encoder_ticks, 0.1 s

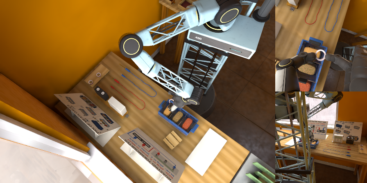R joints 47 92 46 130 61 -85 91, 424 -75 143, -4 -43 -90, -100 -2 5, 26, tips 0 -27 158, 30 111 168, 0 22 161, -30 100 174. Torso joints 893. Base. Camera 950 11 1526, -33 -22 -92, -43 90 -6
2583,3094,2574,3532,2737,1079,3079,26,0,-27,158,30,111,168,0,22,161,-30,100,174,893,0,0,2048

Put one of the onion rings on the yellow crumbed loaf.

2570,3105,2574,3485,2741,1099,3054,11,0,-24,157,30,111,168,0,17,159,-30,100,173,893,0,0,2048
